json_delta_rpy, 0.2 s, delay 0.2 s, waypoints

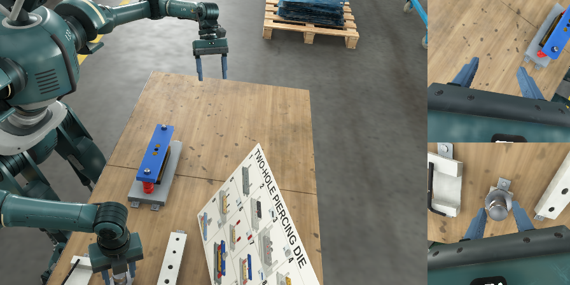R 525 -378 54, -1 -1 -100, 72 69 -2, 48. L 482 303 212, 32 -44 -84, -81 -58 0, 72. Base. Camera 876 -784 925, -24 71 -66, 93 37 6

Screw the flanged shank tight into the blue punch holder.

{"right": {"position": {"x": 0.2, "y": 0.0, "z": -2.8}, "rotation": {"roll": 0.0, "pitch": -0.1, "yaw": 0.5}}, "left": {"position": {"x": 0.1, "y": -0.2, "z": -0.3}, "rotation": {"roll": -0.3, "pitch": 0.1, "yaw": -0.3}}, "base": {"forward": -0.3, "left": 0.0, "turn_left": 0.0}}
